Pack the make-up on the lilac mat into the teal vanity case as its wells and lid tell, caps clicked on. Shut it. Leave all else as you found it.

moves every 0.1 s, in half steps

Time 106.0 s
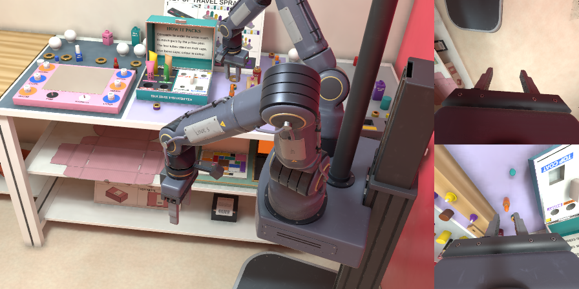C537 R525719642509598519409500542031e550605586 L489707453500600500466500406060e537599416

R501498498
R501502498
R502516501
R502530501
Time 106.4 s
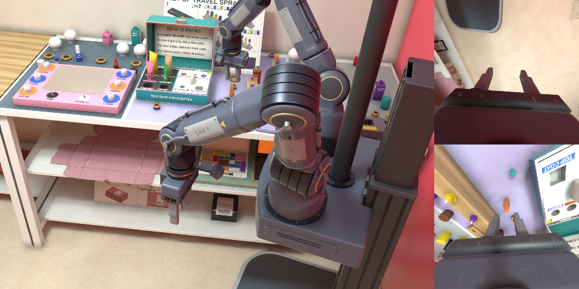C537 R525721642509598519409500542031e549606586 L489707453500600500466500406060e537599416

R502544501500502500500
R502550501
R502544501
R502536501
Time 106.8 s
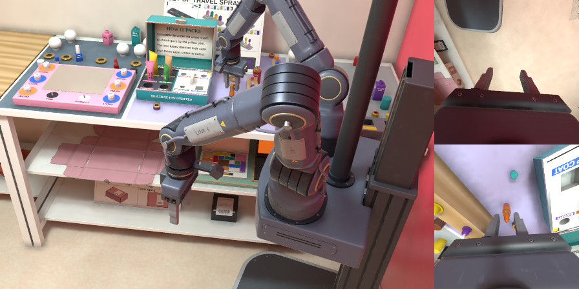C537 R525730642509598519410500543031e544611589 L489707453500600500466500406060e537599416

R500528500
R503520499
R503510499
hold
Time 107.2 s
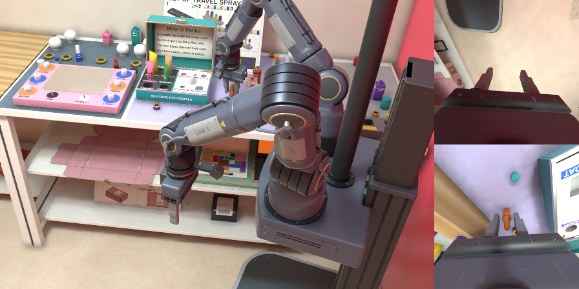C537 R525735642509598519410500543031e541614591 L489707453500600500466500406060e537599416

hold
R503498499500500500493
hold
hold
R500498500499500502493
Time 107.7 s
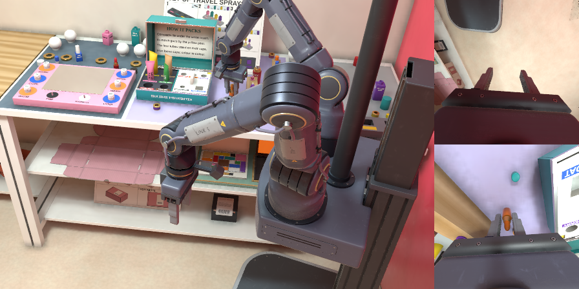C537 R525735642509598519410500543024e541614591 L489707453500600500466500406060e537599416

hold
R503498499500500500493
hold
R501500498
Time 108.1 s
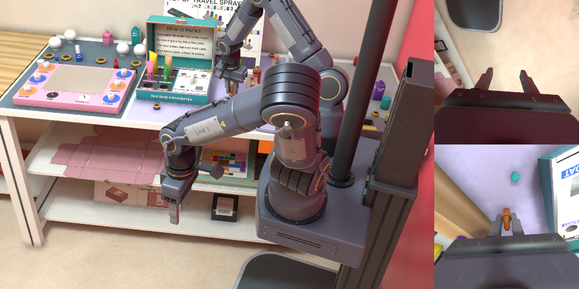C537 R525735642509598519410500543020e542614591 L489707453500600500466500406060e537599416

hold
R500488500
R499472502
R485452509500494500500
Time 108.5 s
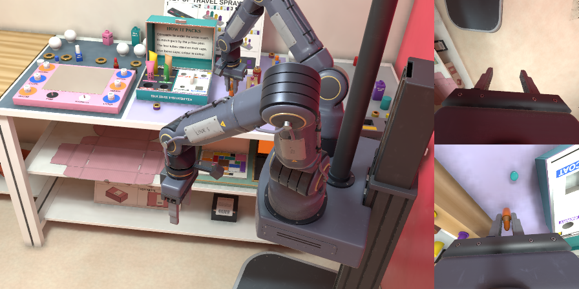C537 R524731643509598519409500542020e543613590 L489707453500600500466500406060e537599416

R462436521500490500500
R438434536500484500500
R419440547500478500500
R407460554500474500500
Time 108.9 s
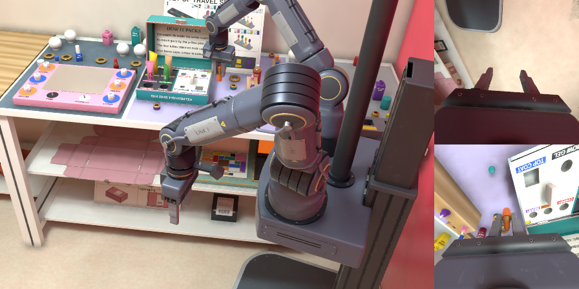C537 R510719651507598519405500530020e544612590 L489707453500600500466500406060e537599416

R401482557500472500500
R399494556500472500500
R410500549501476503500
R436508535501482503500
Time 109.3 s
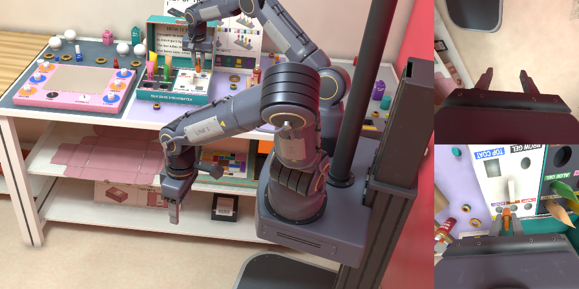C537 R490718662503598520401501512020e537625597 L489707453500600500466500406060e538599416

R466518519502490501500
R488516507502496501500
hold
hold
hold
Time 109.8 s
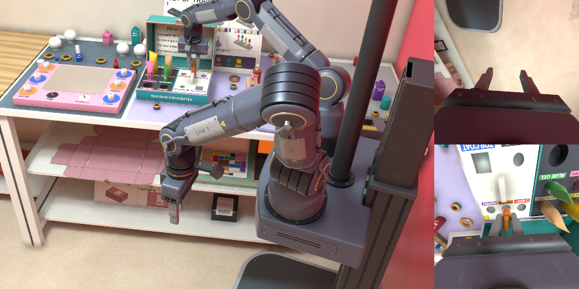C537 R487720664502598520400500508020e534630599 L489707453500600500466500406060e538599416

R500502500
R502506501
R503510499
R503510499
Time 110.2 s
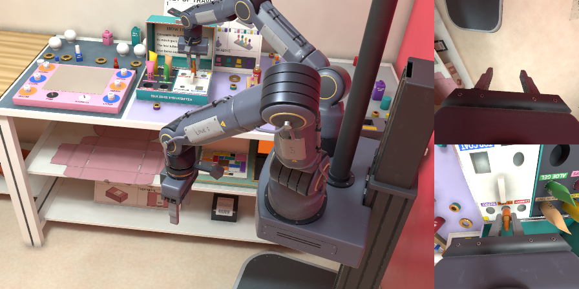C537 R487722664502598520400500508020e534631599 L489707453500600500466500406060e538599416

R501510498
R501510498
R503510499
R503510499
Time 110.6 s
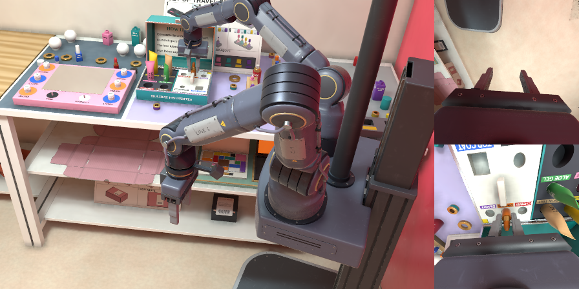C537 R487724664502598521400500508020e533632600 L489707453500600500466500406060e538599416

R503510499
R503510499
R503506499
hold
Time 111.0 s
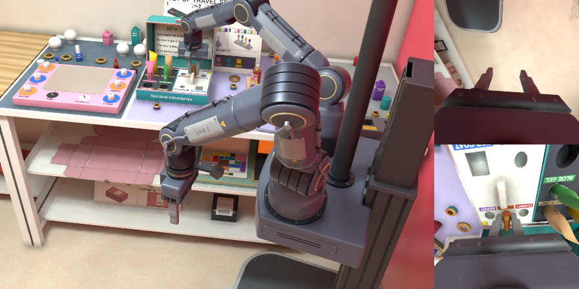C537 R487726664502598521400500508020e533633600 L489707453500600500466500406060e538599416

R500500500
hold
R501500498499500502525
hold
